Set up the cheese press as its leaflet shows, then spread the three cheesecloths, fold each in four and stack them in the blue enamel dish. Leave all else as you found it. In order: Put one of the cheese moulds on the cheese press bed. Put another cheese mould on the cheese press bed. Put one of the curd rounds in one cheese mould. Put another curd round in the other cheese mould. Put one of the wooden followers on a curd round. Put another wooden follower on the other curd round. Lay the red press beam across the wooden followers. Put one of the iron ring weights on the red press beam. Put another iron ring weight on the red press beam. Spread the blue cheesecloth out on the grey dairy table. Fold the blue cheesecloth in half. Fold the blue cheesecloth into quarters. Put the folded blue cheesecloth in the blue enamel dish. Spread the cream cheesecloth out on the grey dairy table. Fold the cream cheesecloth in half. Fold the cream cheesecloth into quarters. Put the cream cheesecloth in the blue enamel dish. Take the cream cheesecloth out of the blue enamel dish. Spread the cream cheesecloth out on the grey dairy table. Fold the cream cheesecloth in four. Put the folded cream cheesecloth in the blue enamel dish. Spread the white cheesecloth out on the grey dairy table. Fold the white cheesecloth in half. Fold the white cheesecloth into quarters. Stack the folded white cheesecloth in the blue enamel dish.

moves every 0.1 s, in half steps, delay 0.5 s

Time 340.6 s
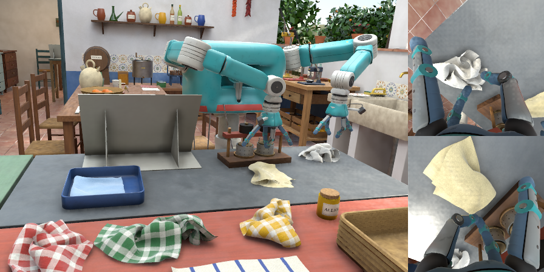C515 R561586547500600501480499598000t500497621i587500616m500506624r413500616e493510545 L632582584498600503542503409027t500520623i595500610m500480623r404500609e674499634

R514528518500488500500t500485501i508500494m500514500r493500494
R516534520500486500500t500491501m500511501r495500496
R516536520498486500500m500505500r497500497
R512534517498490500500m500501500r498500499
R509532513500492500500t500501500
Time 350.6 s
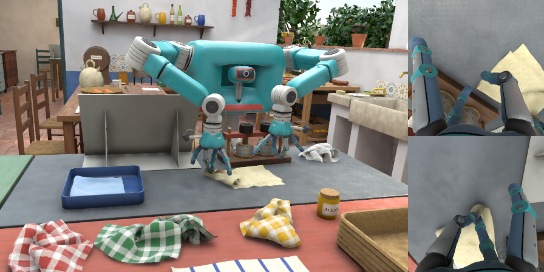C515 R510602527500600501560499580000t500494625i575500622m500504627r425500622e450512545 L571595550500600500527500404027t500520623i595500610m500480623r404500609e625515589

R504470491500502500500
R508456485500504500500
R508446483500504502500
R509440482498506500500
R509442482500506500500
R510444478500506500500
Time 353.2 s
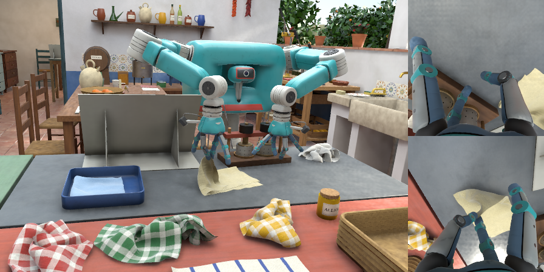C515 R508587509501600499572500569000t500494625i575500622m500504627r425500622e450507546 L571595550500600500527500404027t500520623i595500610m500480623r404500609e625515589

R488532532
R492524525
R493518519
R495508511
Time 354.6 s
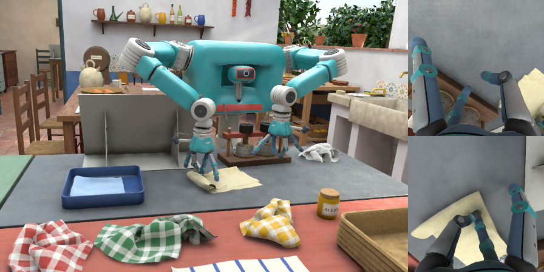C515 R502605524500600500573500569000t500494625i576500622m500504627r424500622e445514547 L571595550500600500527500404027t500520623i595500610m500480623r404500609e625515589

Rt500497500m500507499r496500497
Ri504500497m500501501
hold
Rt500501500
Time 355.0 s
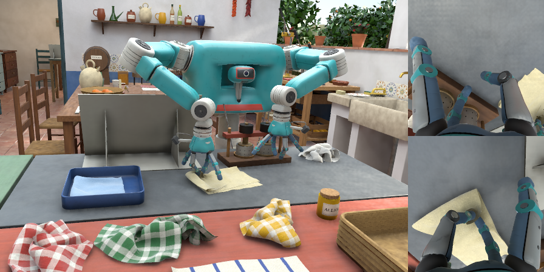C515 R502605524500600500573500568015t500484623i590500613m500513623r408500612e445514547 L571595550500600500527500404027t500520623i595500610m500480623r404500609e625515589

hold
hold
R500494502500498500500 Li501500499m500501500
R500480500500490500500 L504496499500504500500t500498499m500504498
R502460500500482500500 L511494499500506500500t500494498i499500500m500510496r501500501
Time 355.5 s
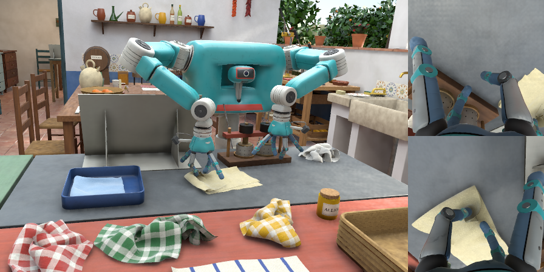C515 R502605524500600500573500568023t500481623i597500608m500518623r404500609e445514547 L571595550500600500527500404027t500520623i595500610m500480623r404500609e625515589

R508438500500474500500e497462503 L517494498500510500500t500498499i502500498m500503499r499500500
R514430501500468500500 L521494499500512500500t500496498i501500499m500507497r501500501
R516448500500464500500 L521494499500512500500t500502501i503500497m500495502r499500500
R514476501500464500500 L521492497500512500500t500502502i503500497
R513488499500464500500 L521492497500514500500
R515490499500464500500 L521494497500514500500
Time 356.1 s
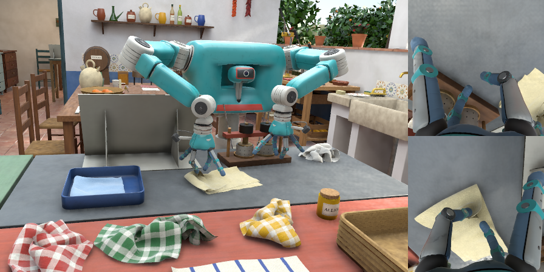C515 R503599523500600500566500575023t500482623i597500608m500518623r404500609e444509547 L572594549500600500524500403018t500517622i593500611m500485621r405500609e627514589

R516492502500464500500 L521494497500512500500i505500495m500499501
R518494500500464500500 L521492497500512500500
R521492499500464500500 L521492497500512500500
R522492501500464500500 L521494497500512500500i503500497
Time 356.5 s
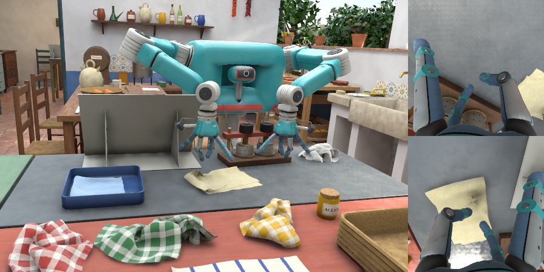C515 R506591523500600500544500590023t500482623i597500608m500518623r404500609e445506547 L577594548500600500515500401022t500518623i592500612m500483622r404500608e630514590

R522492501500464500500 L521494497500514500500i503500497
R523492499500464500500 L521494499500514500500
R523492499500464500500 L521494499500512500500
R522494501500464498500 L521494497500512500500
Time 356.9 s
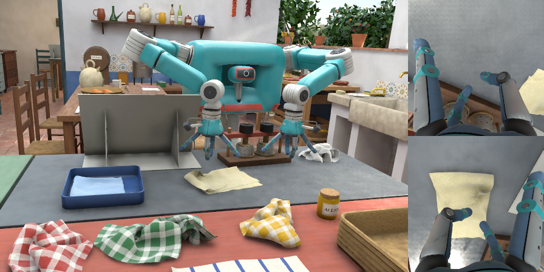C515 R510589523500600500518500598023t500482623i597500608m500518623r404500609e449506546 L582593547500600500505500400024t500519623i593500611m500481623r404500608e633513592

R522496501500464498500 L519496497500512500500
R520496501500464500500 L517496498500512500500
R522496501500464500500e524496496 L515496499500512500500
R522498501498464500500e519498497 L513494499500514500500
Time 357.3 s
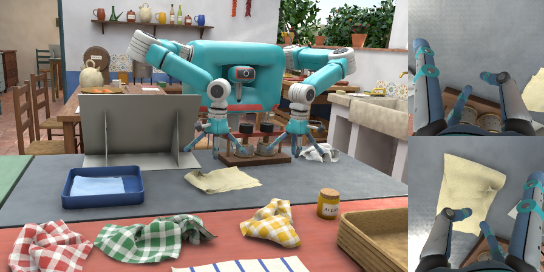C515 R515588523500600500491500600023t500482623i597500608m500518623r404500609e453507545 L586592546500600500495500400024t500519623i593500612m500481623r404500608e636513593

R522498501498464500500 L513496499500514500500
R522500503500464500500 L513496499500512500500
R520500503500464500500 L513496499500512500500
R520502503500464500500 L513496499500512500500
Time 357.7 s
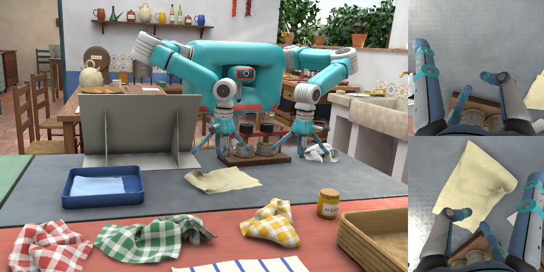C515 R520588523500600501465499593023t500482623i597500608m500518623r404500609e457507544 L591592545500600500486500401024t500519623i593500612m500481623r404500608e638513594

R518502502500466500500 L513496499500512500500
R518502502500464498500 L513496499500514500500
R518502502500464498500 L513496499500514500500
R520504503500464500500 L511498499500512500500
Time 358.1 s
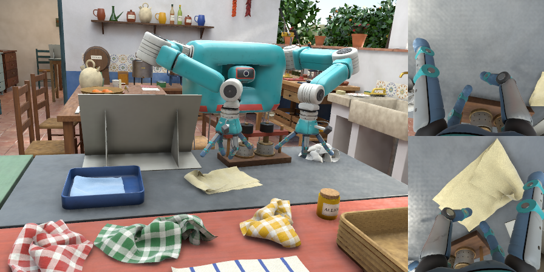C515 R525588523500600500441500580023t500482623i597500608m500518623r404500609e461508543 L593591545500600500477500403024t500519623i593500612m500481623r404500608e640513595

R519504505500464500500 L512498501500512500500
R520504503500464500500 L512498501500512500500
R520506503500464500500 L513496499498512500500
R518506502500464500500 L513496499498514500500
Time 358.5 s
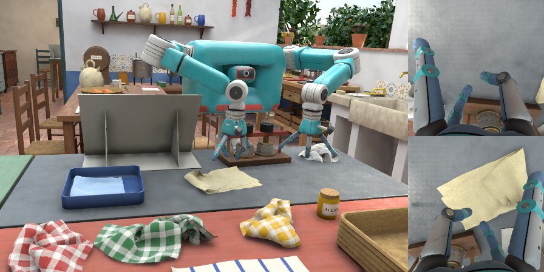C515 R529589523500600500421500562023t500482623i597500608m500518623r404500609e464510543 L596591544500600500467500406024t500519623i593500612m500481623r404500608e641513595

R517506504500464500500 L512498501500514500500
R519506505498464500500 L512498501500512500500
R519508505499464498500 L513496499500512500500
R520508503500464498500 L513496499500512500500
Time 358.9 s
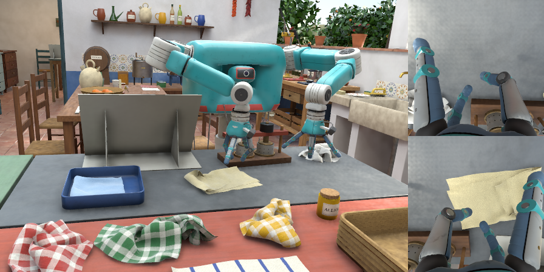C515 R533591523500600501408500538023t500482623i597500608m500518623r404500609e469512542 L599591544500600500459500409024t500519623i593500612m500481623r404500608e643513596

R520506503500464500500 L513498499500512500500
R519506505500464500500 L513498499500514500500
R519506505500464500500 L513496499500514500500
R517508504500466500500 L511496499500512498500
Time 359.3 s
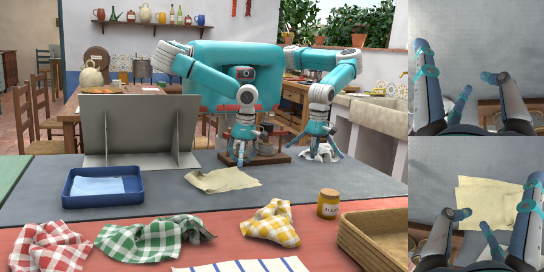C515 R537593524500600500401500512023t500482623i597500608m500518623r404500609e472514542 L602591543500600500450500413024t500519623i593500612m500481623r404500608e644513597

R517506504500468500500 L510498500500510498500
R516506502500470500500 L510498500500510500500
R512504503500476500500 L508498500500508500500
R507502504500484500500 L504496501500506500500
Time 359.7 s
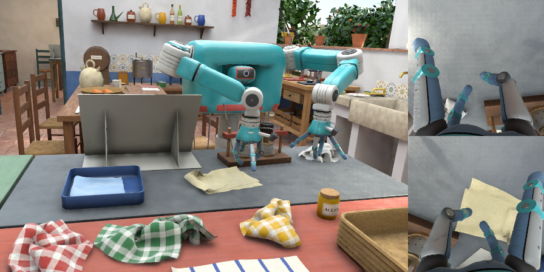C515 R542595524500600500401500485023t500482623i597500608m500518623r404500609e477517542 L605591542500600500442500419024t500519623i593500612m500481623r404500608e645514598

R504498501 L501496502
hold
hold
hold
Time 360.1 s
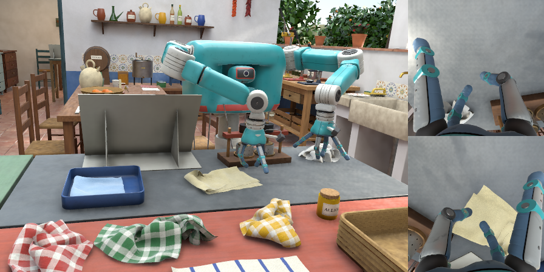C515 R545597524500600501408500462023t500482623i597500608m500518623r404500609e480519543 L607591542500600500435500424024t500519623i593500612m500481623r404500608e646514598

R503504503500496498500
R508514502500494498500
R510524500498494500500
R511530499498492500500
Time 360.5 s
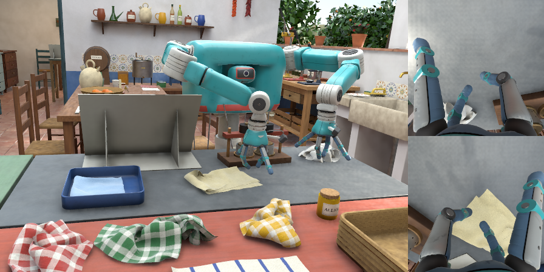C515 R546597524499600501409500458023t500482623i597500608m500518623r404500609e481519543 L607591542500600500434500425024t500519623i593500612m500481623r404500608e646514598

R508532500500494500500
R503528503500496500500
R500520502
R500514502500498500500
